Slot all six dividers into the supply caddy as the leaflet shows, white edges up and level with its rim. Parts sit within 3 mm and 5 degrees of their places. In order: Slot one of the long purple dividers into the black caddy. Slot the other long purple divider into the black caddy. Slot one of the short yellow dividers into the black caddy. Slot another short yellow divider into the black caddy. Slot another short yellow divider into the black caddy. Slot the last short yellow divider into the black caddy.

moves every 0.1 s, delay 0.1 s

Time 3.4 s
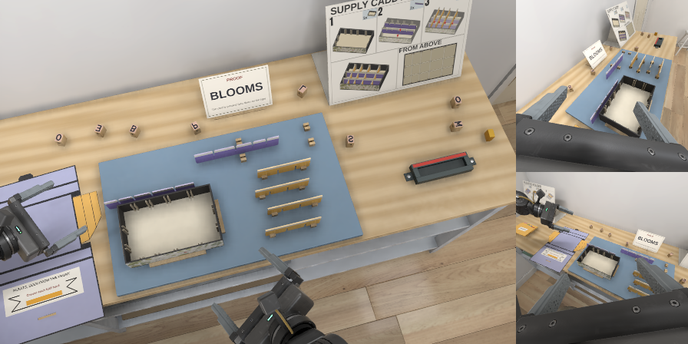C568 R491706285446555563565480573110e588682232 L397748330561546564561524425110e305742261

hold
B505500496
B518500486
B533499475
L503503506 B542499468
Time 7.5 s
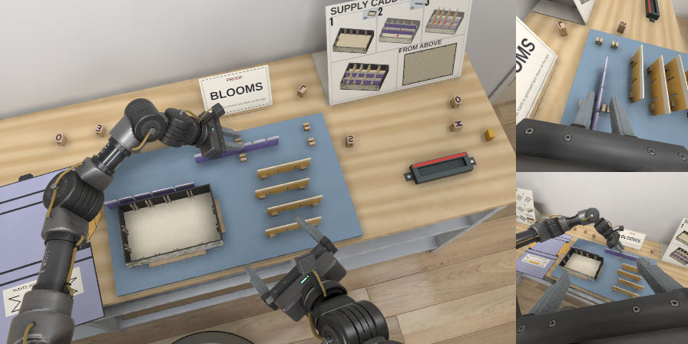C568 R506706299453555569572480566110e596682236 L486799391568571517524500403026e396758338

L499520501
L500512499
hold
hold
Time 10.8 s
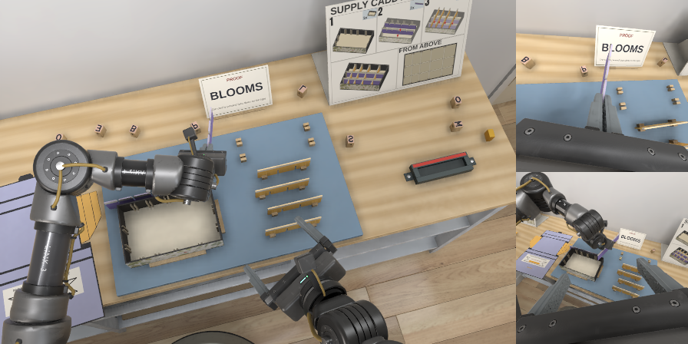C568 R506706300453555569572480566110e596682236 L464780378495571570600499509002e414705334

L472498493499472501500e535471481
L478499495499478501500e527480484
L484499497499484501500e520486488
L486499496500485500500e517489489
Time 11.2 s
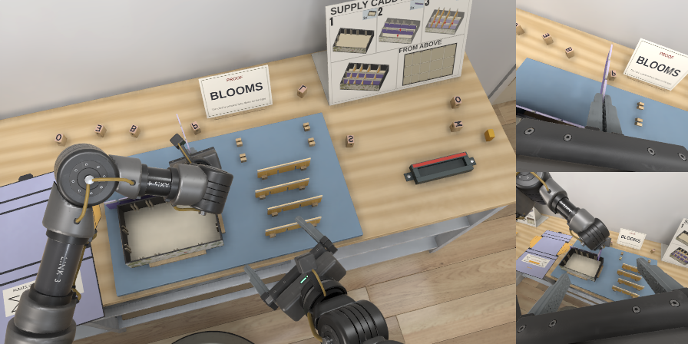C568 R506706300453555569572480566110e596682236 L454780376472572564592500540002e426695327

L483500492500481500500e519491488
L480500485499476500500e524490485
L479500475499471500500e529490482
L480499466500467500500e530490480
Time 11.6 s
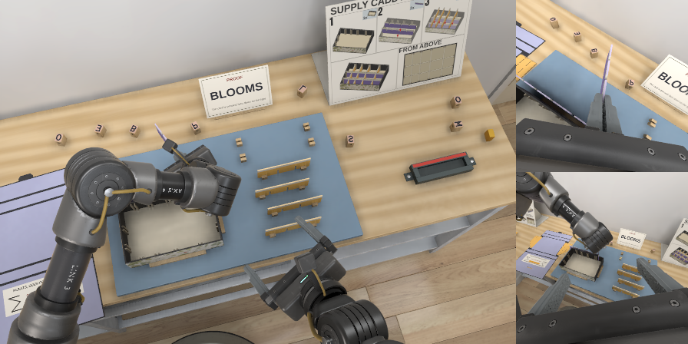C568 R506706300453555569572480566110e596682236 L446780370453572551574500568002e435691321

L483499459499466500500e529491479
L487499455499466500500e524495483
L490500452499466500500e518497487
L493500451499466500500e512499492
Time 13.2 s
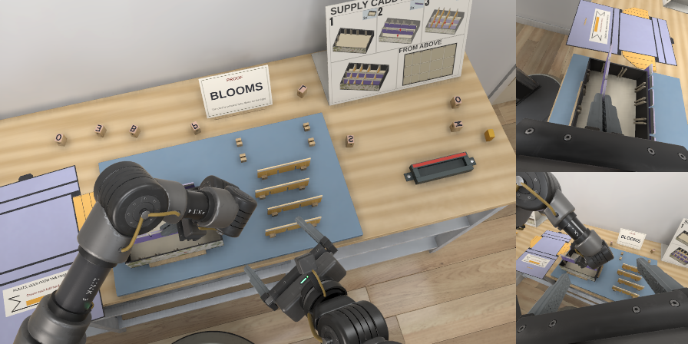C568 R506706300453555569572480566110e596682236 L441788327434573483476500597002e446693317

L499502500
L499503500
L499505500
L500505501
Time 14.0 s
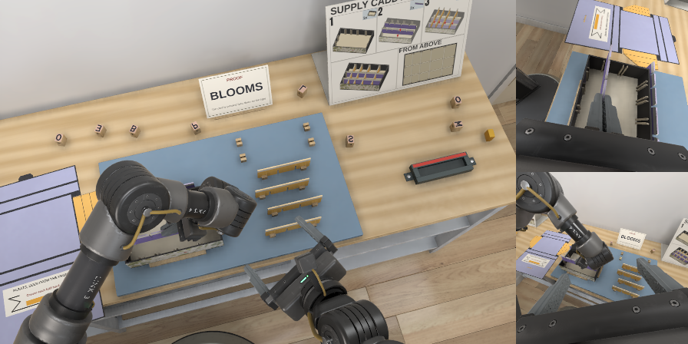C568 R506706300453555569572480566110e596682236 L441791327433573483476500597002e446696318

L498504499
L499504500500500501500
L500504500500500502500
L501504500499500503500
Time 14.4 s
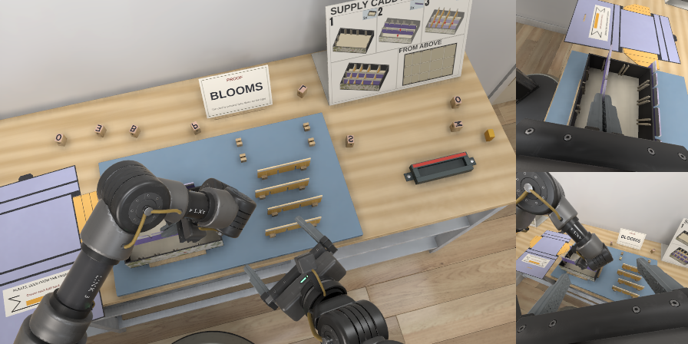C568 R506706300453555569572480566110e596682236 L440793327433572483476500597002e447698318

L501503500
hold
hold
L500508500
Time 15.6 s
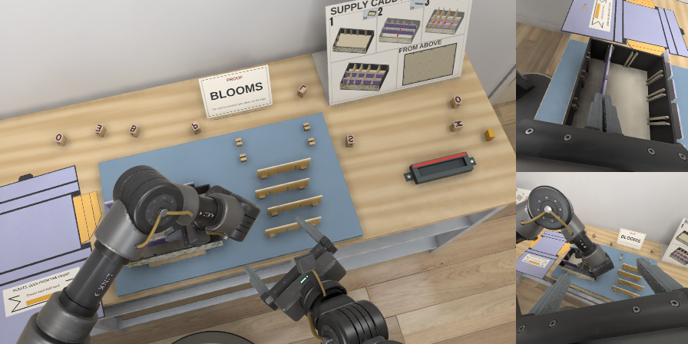C568 R506706300453555569572480566110e596682236 L441803327431570483476499597002e450707321

hold
hold
hold
hold
L500487499e500487495
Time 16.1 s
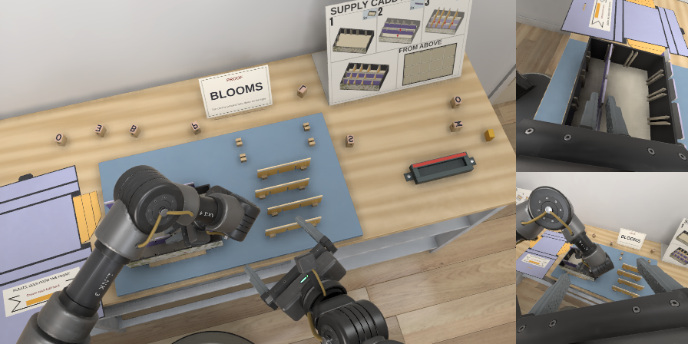C568 R506706300453555569572480566110e596682236 L441804327431570483476500597014e450708321

L499474500e497476492
L497465502500503498500e491467491
L495465506500508496506
L490476512501517492500
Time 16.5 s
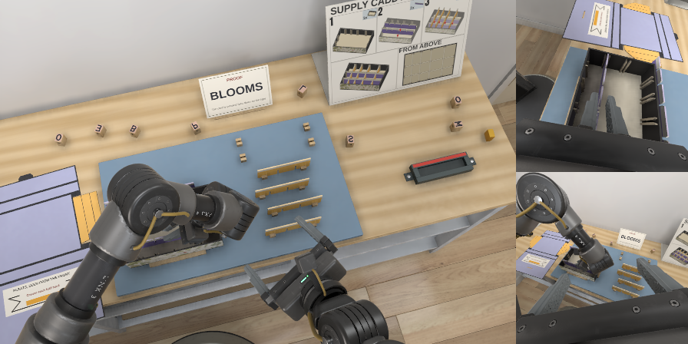C568 R506706300453555569572480566110e596682236 L440793328432572485479500598014e446695317

L485490517501524489500
L483498519500528487500
L484500520498529486500e452482510
L486500520497530487500e447488513
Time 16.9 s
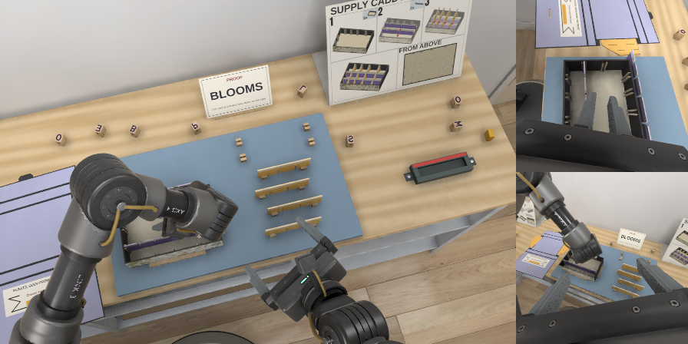C568 R506706300453555569572480566110e596682236 L434789335444582508514500599020e430684319

L487500519496530488500e443496515
L488500518496531489500e443498512
L489500517495532491500e442503510
L490499516495532493500e443507508
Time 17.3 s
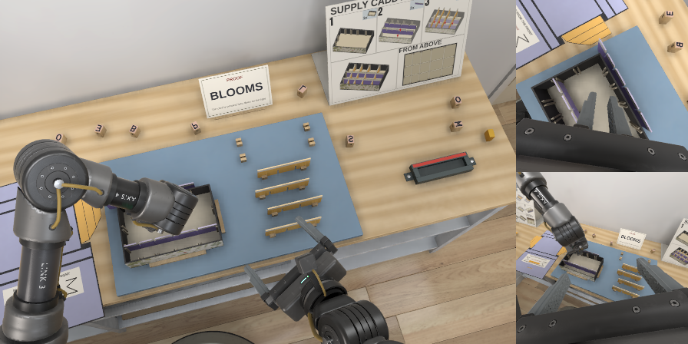C568 R506706300453555569572480566110e596682236 L429789343465591523556500583020e406683325

L490499515495532494500e445509506
L490499514495532496500e446513505
L490499512496531498500e452514502
L492499510497528499500e462510498
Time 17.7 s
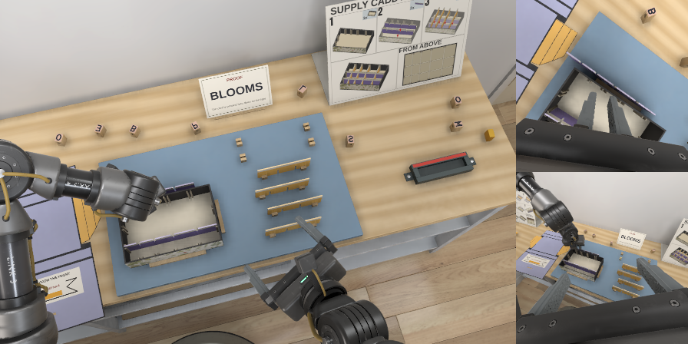C568 R506706300453555569572480566110e596682236 L425788349484595527587500550020e384688327

L495499508499523499500
L497499505500517500500e478508499
L497499503500514500500e480512501
L495499504501517500500
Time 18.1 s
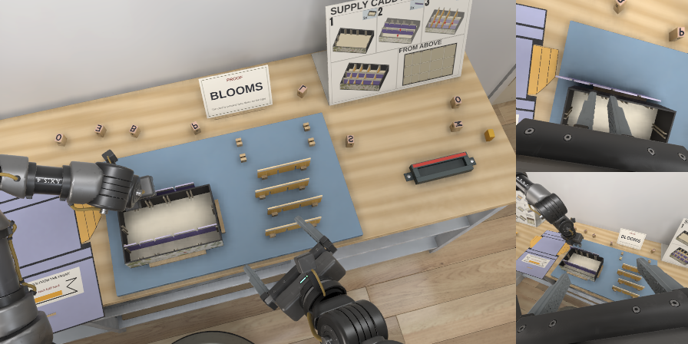C568 R506706300453555569572480566110e596682236 L423788352494595529598500521020e374692326

L494499506502523500500
L493499506504528500500
L493498506505531499500e460518491
L493497505507532498500e453526488
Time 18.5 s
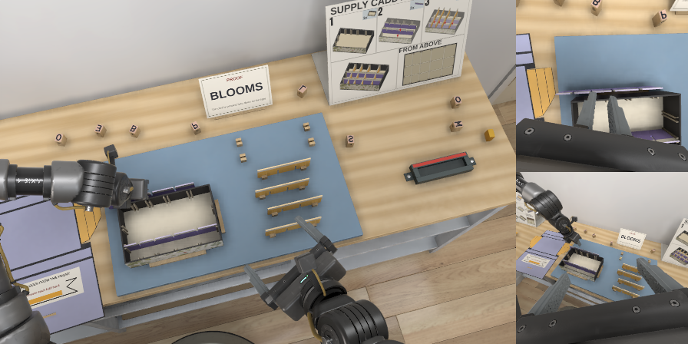C568 R506706300453555569572480566110e596682236 L420787354505594533599500486020e360697323

L492498504508532497500
L492498502509532496500
L492497500509532494500
L493497498509531492500
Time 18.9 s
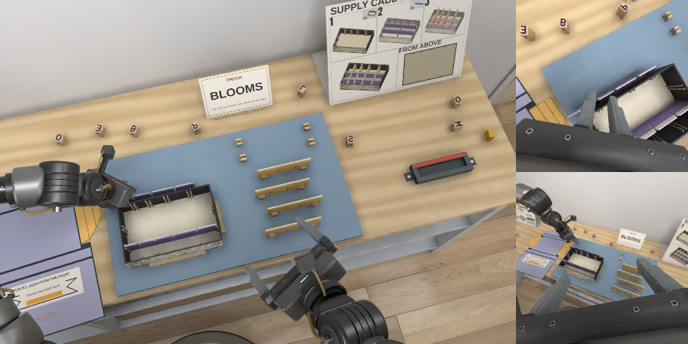C568 R506706300453555569572480566110e596682236 L417786356526589537582500443020e340709315

L492497497509531491500
L491496496509531489500
L490497495508530488500
L491504495506527488500
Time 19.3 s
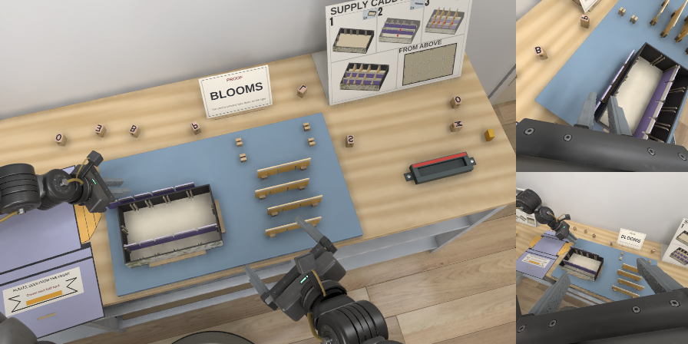C568 R506706300453555569572480566110e596682236 L414785354553580530550500413020e323723301

L492512495505523490500
L495519496503514494500
L498522498501506497500e499506499
L500516499e501501502
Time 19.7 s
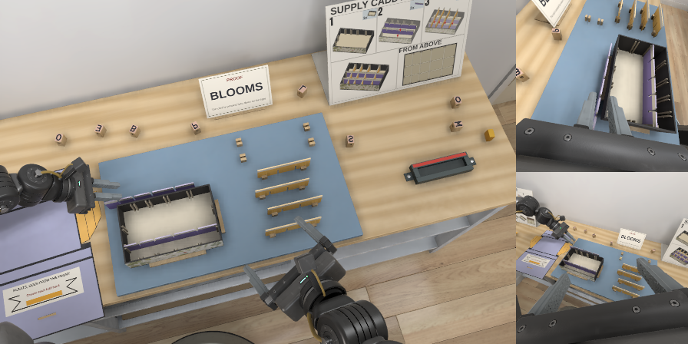C568 R506706300453555569572480566110e596682236 L411791352568571518525501403020e319729297

hold
hold
hold
L501505500500500500488
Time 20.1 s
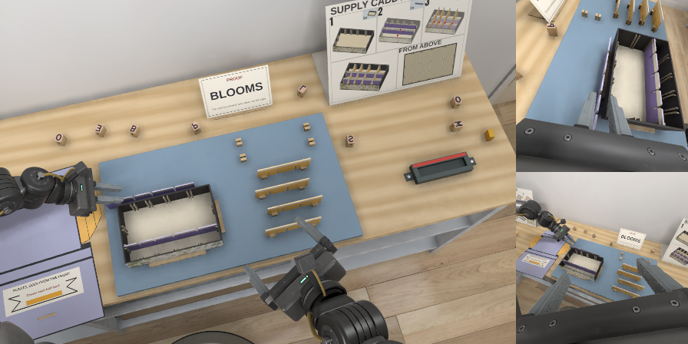C568 R506706300453555569572480566110e596682236 L411794352569571517524500403020e319729297

L501511501
L501512501499501500500
L500510500
L500505500500500500500
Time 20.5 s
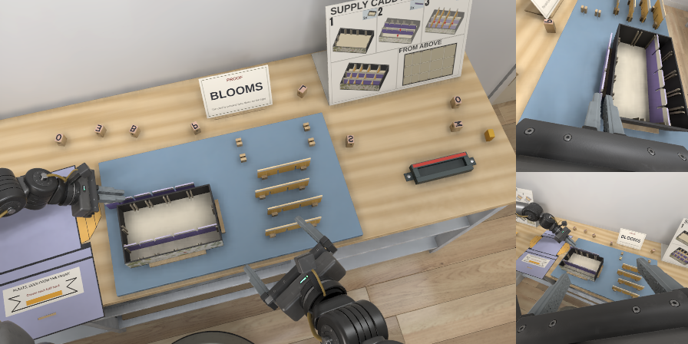C568 R506706300453555569572480566110e596682236 L411798353569571516523500403007e320730299

hold
hold
L500500500
L500501500
L500502500
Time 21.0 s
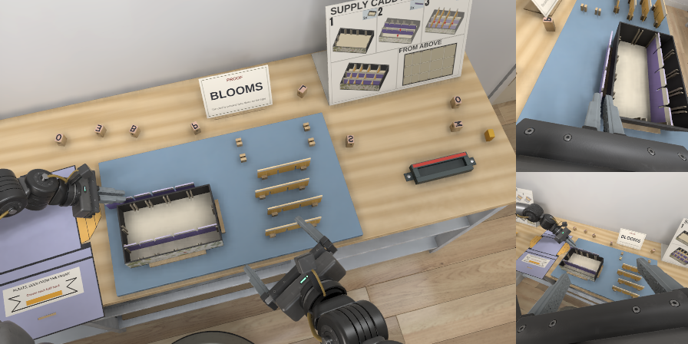C568 R506706300453555569572480566110e596682236 L411798353569571516523500403007e320730299

L500504500
L500505500
L500506500
L500506500
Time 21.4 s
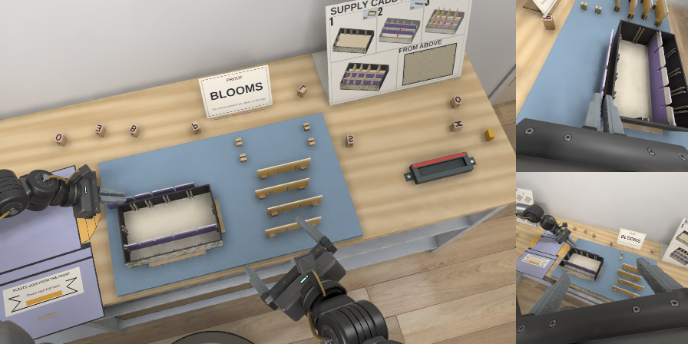C568 R506706300453555569572480566110e596682236 L411800353569571516523500403007e321730299

L500506500500499500500
L500505500
L500505500
L500505500
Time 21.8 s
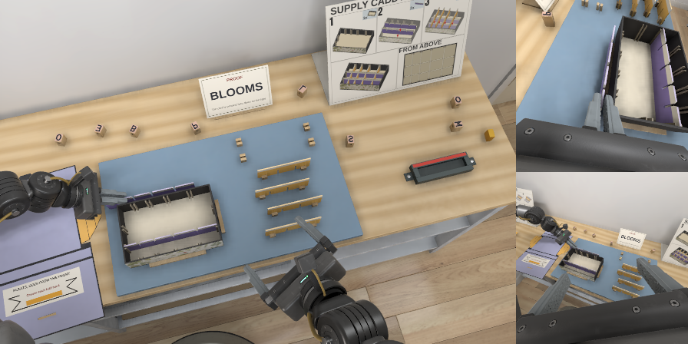C568 R506706300453555569572480566110e596682236 L411802353569571517524500403007e321731299

hold
hold
hold
L500500500500500500493
hold
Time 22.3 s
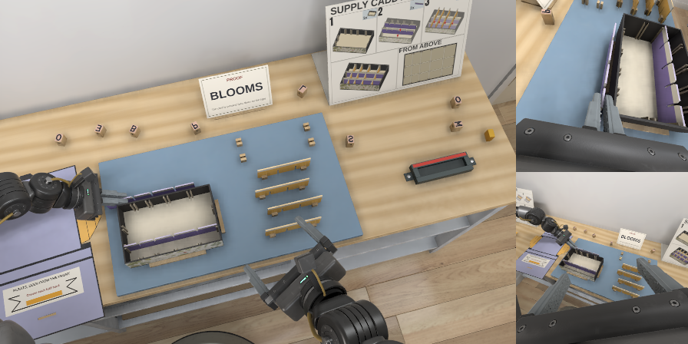C568 R506706300453555569572480566110e596682236 L411804353569571517524500403007e321731300

hold
hold
hold
hold
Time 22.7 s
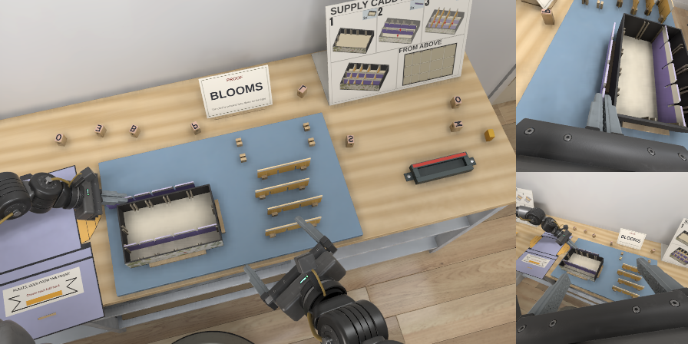C568 R506706300453555569572480566110e596682236 L411804353569571517524500403002e321731300

L500486499
L500471499
L501454499
L503446497
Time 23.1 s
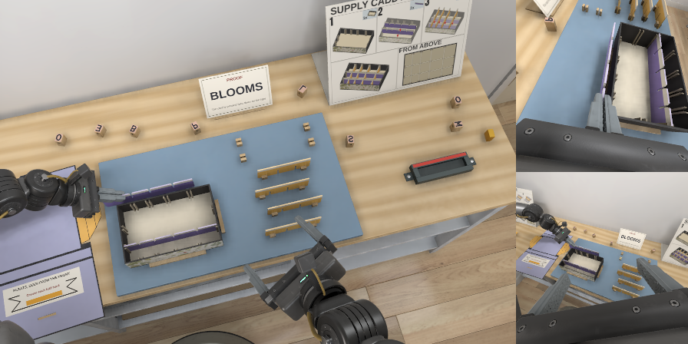C568 R506706300453555569572480566110e596682236 L411793353569571517524500403002e319729297

L512453487
L521470475500501501500
L528488465500501502500
L531501462499500502500
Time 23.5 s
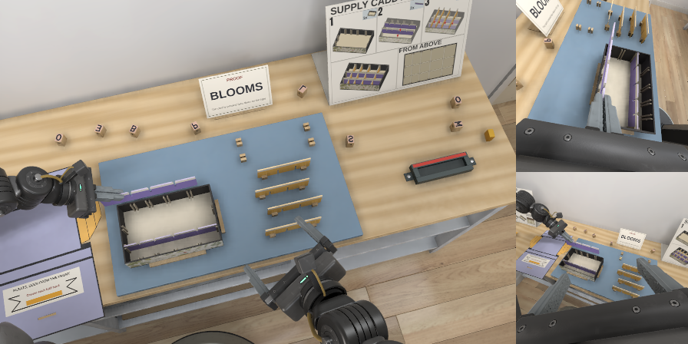C568 R506706300453555569572480566110e596682236 L418779344567572517524501403002e320725297

L523515472
L511521486e504501506
L503516495500501500500e502501503
hold
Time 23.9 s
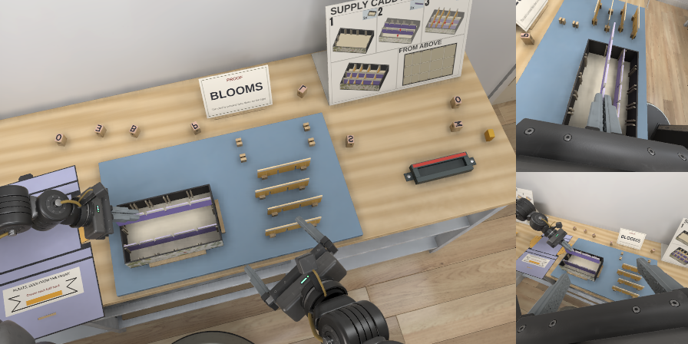C568 R506706300453555569572480566110e596682236 L425786336567573516524500403002e322725300

hold
hold
L500500500
L500502501
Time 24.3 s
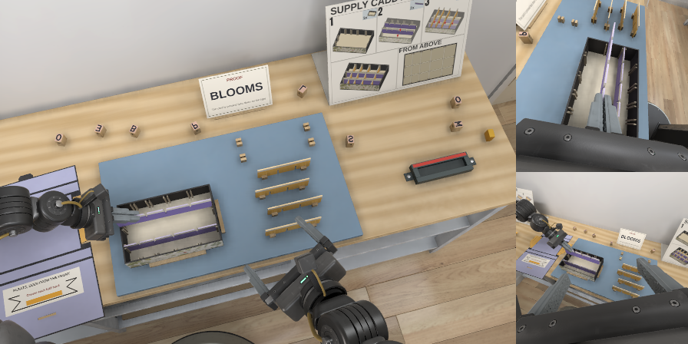C568 R506706300453555569572480566110e596682236 L425786336566573516524500403002e322725300

L499504501500499501500
L499505500
L500505499
L501505499
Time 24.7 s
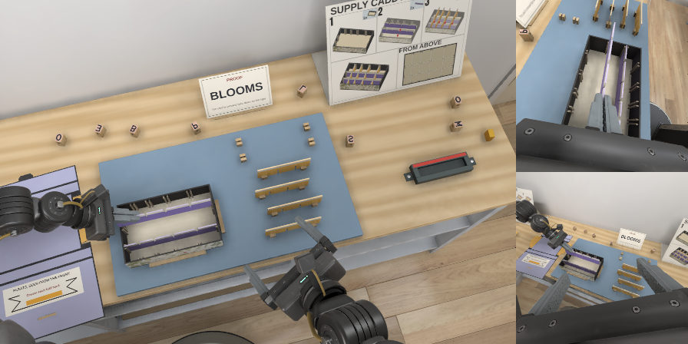C568 R506706300453555569572480566110e596682236 L424788336566574517524501403002e322725300

L500505500
L501504501
L502503501500500499500
L501504500
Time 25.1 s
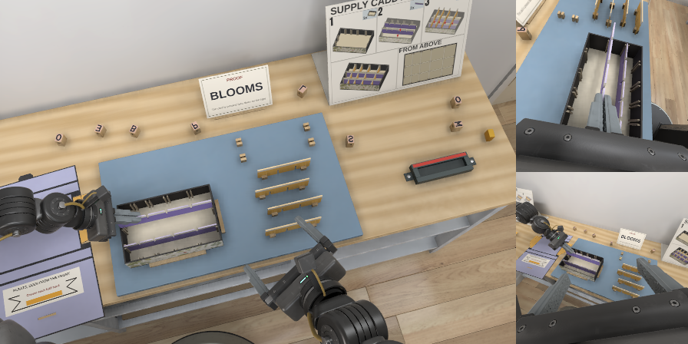C568 R506706300453555569572480566110e596682236 L425790336566573517524501403002e322726301

L500505500500500498500
L499505500
L499505500501500498500
L499504499
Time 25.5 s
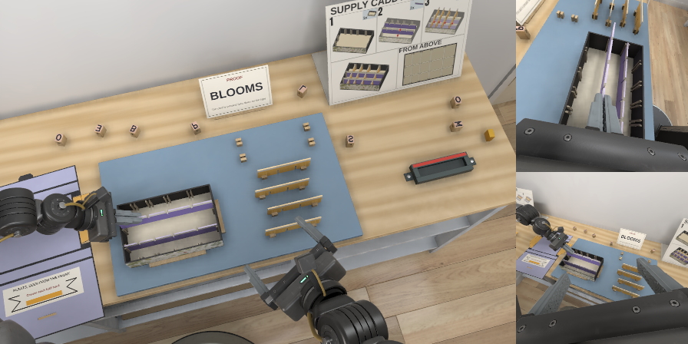C568 R506706300453555569572480566110e596682236 L425792336568572517524500403002e322728300

hold
L500500500500500499500
hold
hold
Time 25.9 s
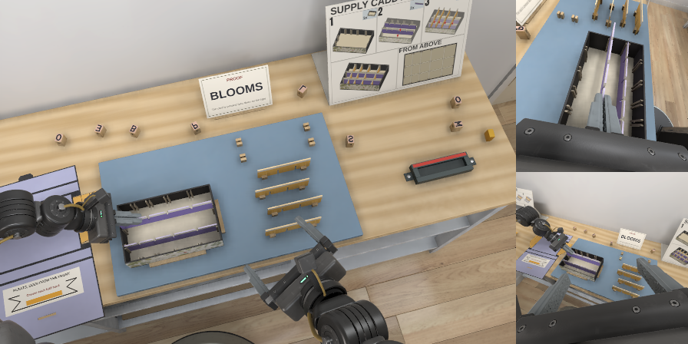C568 R506706300453555569572480566110e596682236 L425792336569571517524500403002e321729299

L500507500
L500515499
L500520499
L500520500
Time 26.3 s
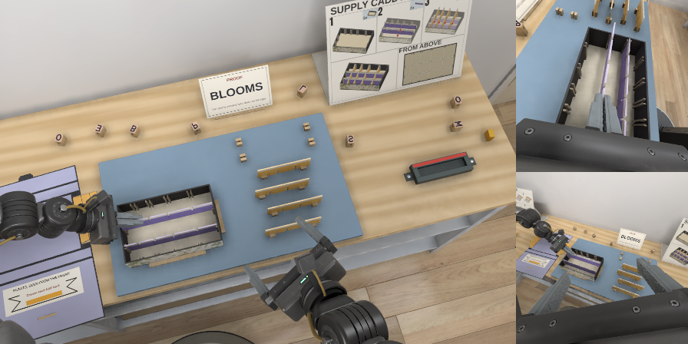C568 R506706300453555569572480566110e596682236 L425798336569571517524500403002e322731300

L500515500
L500510500
L500505500
L500502500500500500512
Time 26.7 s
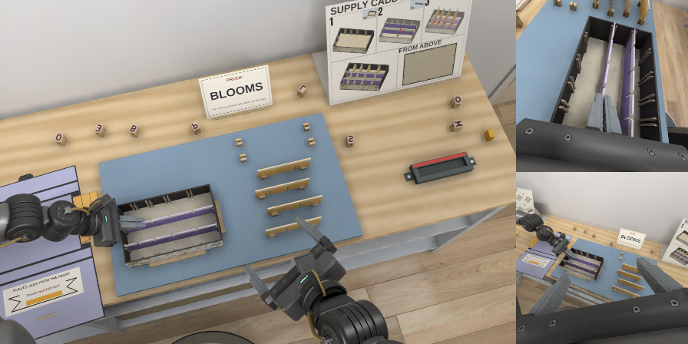C568 R506706300453555569572480566110e596682236 L425802336569571517524500403002e322732301

hold
hold
L500500500
hold
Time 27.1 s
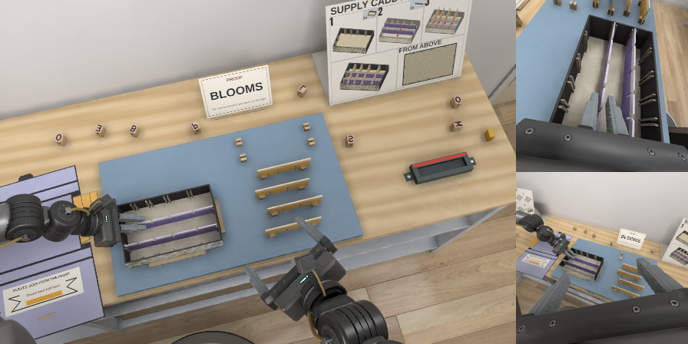C568 R506706300453555569572480566110e596682236 L425803336569571517524500403014e322732301

hold
R500499500 L500499500
R500495500e500495500 L500496500e500494500
R500490500e500490500 L500491500e500489500
R500486499e500485500 L500485500e500484500
R500482499e500482500 L500482499e500481499
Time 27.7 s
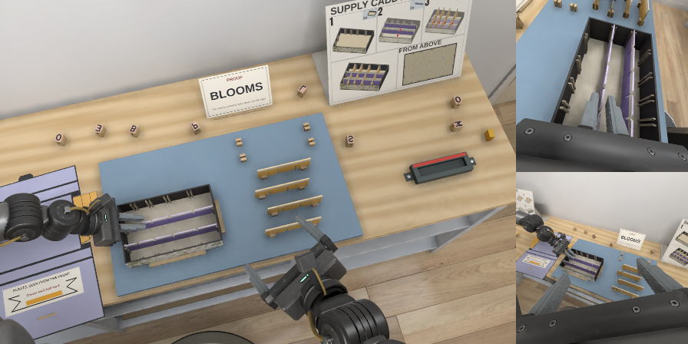C568 R506703300453555569572480566110e596678236 L425800336569571517524500403014e322729301

R500477500e500479500 L500477499e499479499
R500473500e499477499 L500473500e499477498
R500476500e499478499 L500476500e499478499
R500479500e500479500 L500479500e500480500
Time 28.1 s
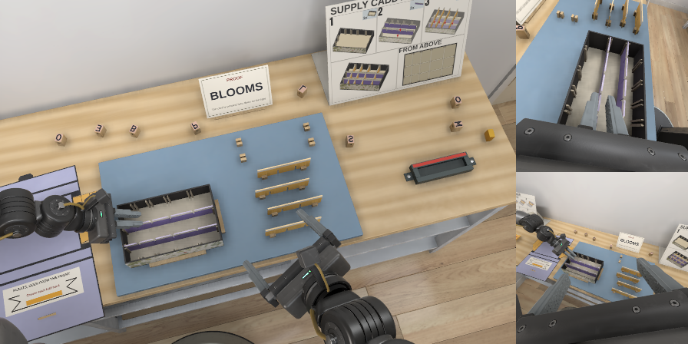C568 R506693300453555569572480566110e596669236 L425790336569571517524500403014e322719301

R500480500e500479501 L500480500e500480500
R500479500e500479500 L500479500e500478500
R500480500e500480500 L500480500e500479500
R500479500e500480500 L500479500e500480500
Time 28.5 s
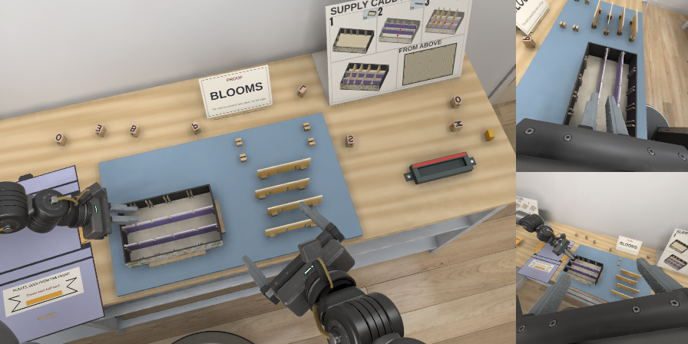C568 R506685300453555569572480566110e596661236 L425781336569571517524500403014e322711301

R500479500e500480500 L500480500e500480500
R500480500e500480500 L500480500e500480500
R500481500e500480500 L500481500e500480500
R500481500e501480500 L500480500e500480500
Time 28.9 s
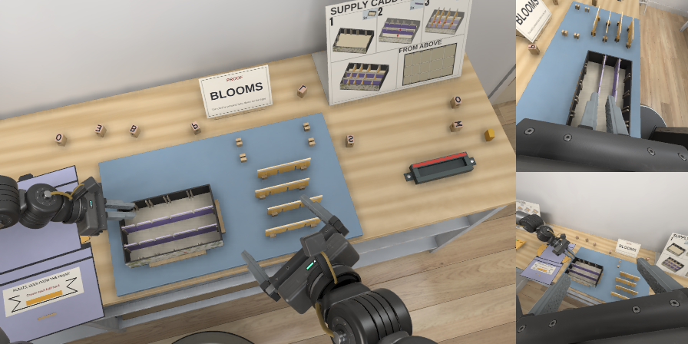C568 R506676300453555569572480566110e596652236 L425773336569571517524500403014e322702301

R500479499e500479500 L500478500e500479499
R500479499e500479500 L500479499e500479500
R500480500e500480500 L500480499e500479500
R500481500e500481500 L500482500e500481500
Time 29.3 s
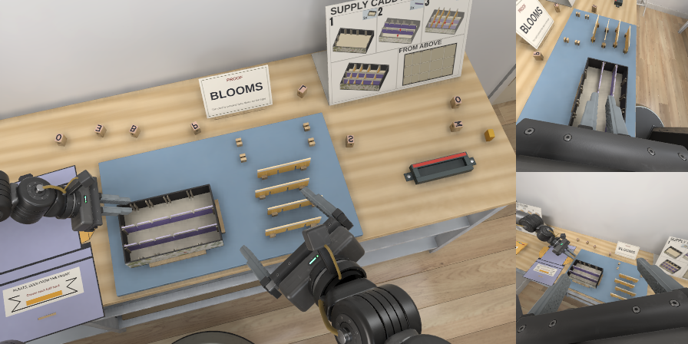C568 R506667300453555569572480566110e596643236 L424764336569571517524500403014e322694301

R500480500e500481500 L500480500e500481500
R500480500e500481500 L500481500e500481500
R500480500e500480500 L500480500e500481500
R501481500e501480500 L500481500e500480500
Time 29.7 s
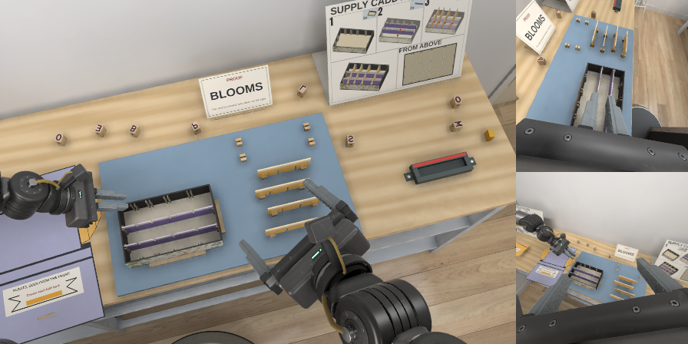C568 R506659300453555569572480566110e596635236 L424756336569571517524500403014e322686301

R500479500e501479500 L500479500e500478500
R500479500e500479500 L501479500e500479500
R500479499e500479500 L501479500e500480500
R500480499e500479500 L500480500e500479500
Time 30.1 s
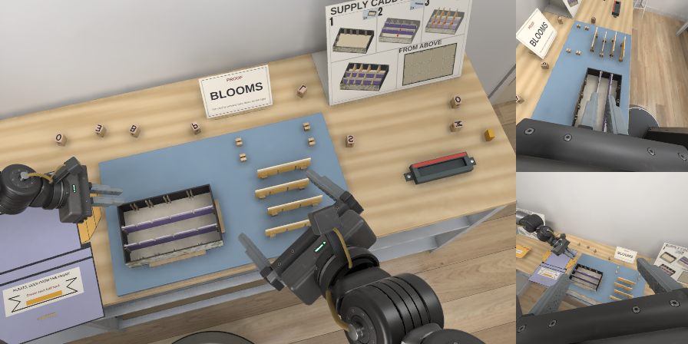C568 R506651300453555569572480566110e596627236 L425748336569571517524500403014e322677301

R500482500e501480501 L500481500e500479500
R500486500e501482501 L500486500e501481501
R500491500e501488501 L500491500e500488500
Le500496500
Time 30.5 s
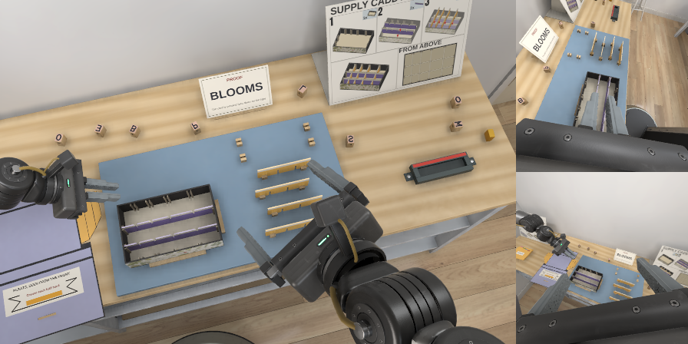C568 R506644300453555569572480566110e596619236 L425741336569571517524500403014e322670302

hold
hold
hold
hold
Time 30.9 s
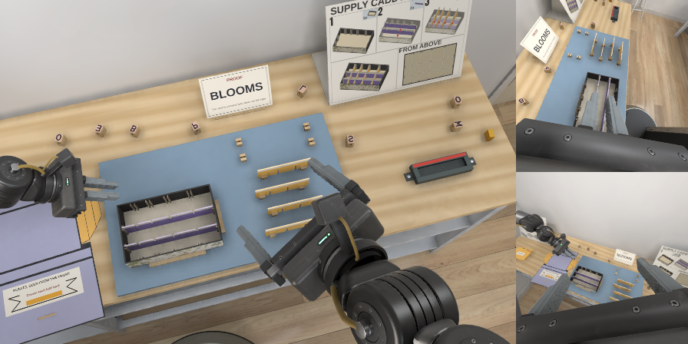C568 R506644300453555569572480566110e596619236 L425740336569571517524500403014e322670301

B496500500
B485500500
R500499498 B474500501
B473500502
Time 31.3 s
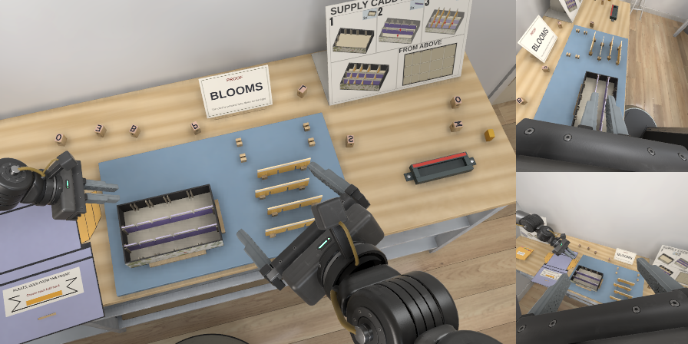C568 R505644296453556568573481566110e595619230 L424741332569571516524500403014e321670297

B483500503
hold
hold
hold
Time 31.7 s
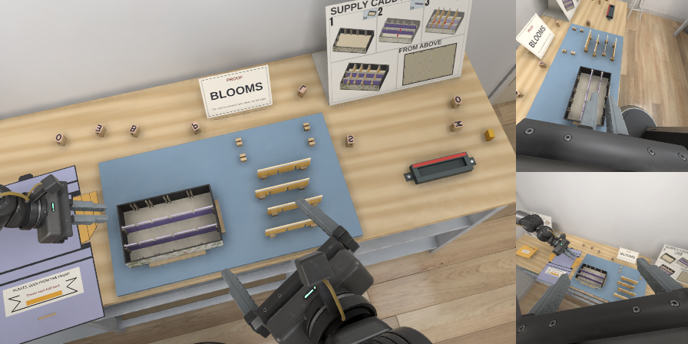C568 R502643288453555569572480566110e593619227 L421740325569570518525501403014e319670291

hold
hold
hold
hold
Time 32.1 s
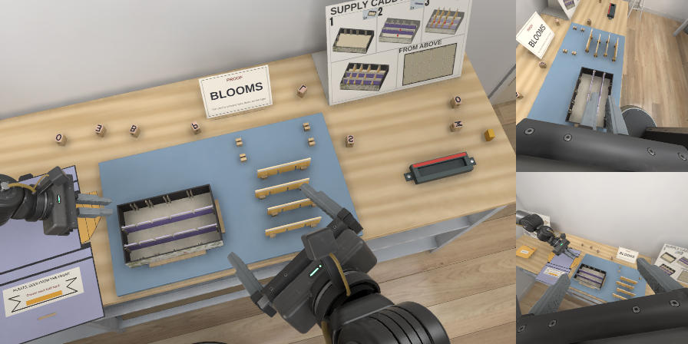C568 R503643290453555569572480566110e593619227 L422740326569571517524500403014e319670292

hold
L501502504
hold
L504501500500500500512
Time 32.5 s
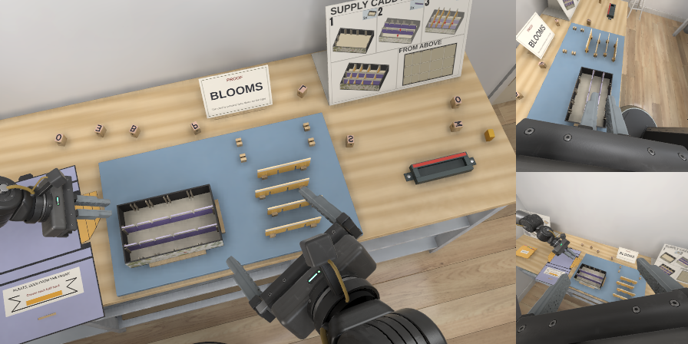C568 R503644291453556568572480566110e593619227 L422741327569571517524500403014e319670292

L513505501
L527511505501500499500
L542518511501500498500
L553523515500500498500
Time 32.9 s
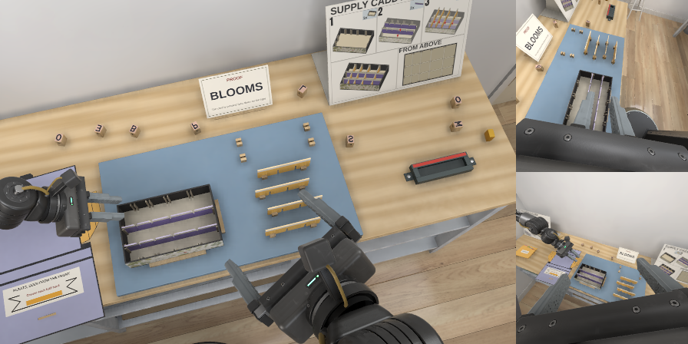C568 R502643289453555569572480566110e593619227 L432745328570570518524501403026e328671302

L559525516500500497500e553515545
L560525514501500497500e557517541
L560525513501499497500
L559525513501499497500
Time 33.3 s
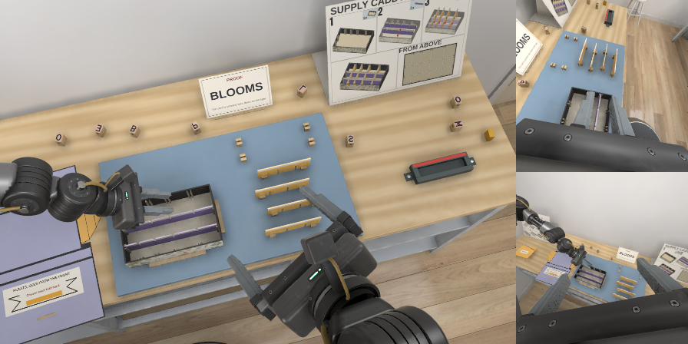C568 R503644290453556568572480566110e593620227 L457756335572567518524500403026e351678319

L560526514
L560526515501500498500
L561526515501500497500
L561525515501499497500e559527507
